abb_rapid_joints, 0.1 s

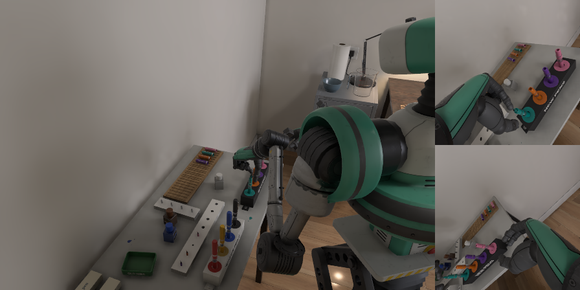R joints 65 15 -79 36 140 -52 4, 583 25 105, -45 84 -30, 86 32 -40, 27, tips 15 26 124, 24 68 125, 6 67 125, -10 40 66, -22 39 60. L joints -1 15 -9 130 -12 -93 41, 420 249 127, 4 2 -100, -86 -52 -4, 17, tips 12 -7 124, 21 -34 109, 7 -44 75, -10 -40 66, -21 -39 59. Torso joints 294. Base. Camera -469 573 840, 82 -20 -54, -24 -97 0
T_ROB_R: MoveAbsJ [64.9,14.8,-78.9,36.2,139.9,-52.2,3.6], vmax, fine, tool0;
T_ROB_R: g_MoveTo 26.7;
T_ROB_R: Set_thumb [14.7,25.8,124.0];
T_ROB_R: Set_index [23.8,67.8,125.1];
T_ROB_R: Set_middle [6.0,67.2,125.3];
T_ROB_R: Set_ring [-9.6,40.0,66.3];
T_ROB_R: Set_little [-21.6,39.3,59.5];
T_ROB_L: MoveAbsJ [-0.8,15.4,-8.6,130.1,-12.3,-93.3,41.3], vmax, fine, tool0;
T_ROB_L: g_MoveTo 16.8;
T_ROB_L: Set_thumb [11.5,-7.3,124.1];
T_ROB_L: Set_index [21.2,-34.3,108.6];
T_ROB_L: Set_middle [6.6,-43.8,74.5];
T_ROB_L: Set_ring [-9.6,-40.5,66.2];
T_ROB_L: Set_little [-20.9,-39.4,59.5];
Set_torso [293.8];
Set_base [0.0,0.0,0.0];

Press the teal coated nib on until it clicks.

T_ROB_R: MoveAbsJ [65.0,14.6,-78.9,35.9,139.9,-52.2,3.6], vmax, fine, tool0;
T_ROB_R: g_MoveTo 27.0;
T_ROB_R: Set_thumb [14.7,25.0,123.8];
T_ROB_R: Set_index [23.8,68.2,125.0];
T_ROB_R: Set_ring [-9.6,40.0,66.0];
T_ROB_R: Set_little [-21.5,39.5,59.3];
T_ROB_L: MoveAbsJ [-1.1,15.4,-8.7,129.8,-12.4,-92.7,41.5], vmax, fine, tool0;
T_ROB_L: g_MoveTo 21.7;
T_ROB_L: Set_thumb [11.1,-6.9,124.0];
T_ROB_L: Set_index [20.4,-45.2,117.4];
T_ROB_L: Set_middle [6.6,-43.8,74.6];
T_ROB_L: Set_little [-20.6,-39.5,59.6];
Set_base [-0.1,0.1,0.0];
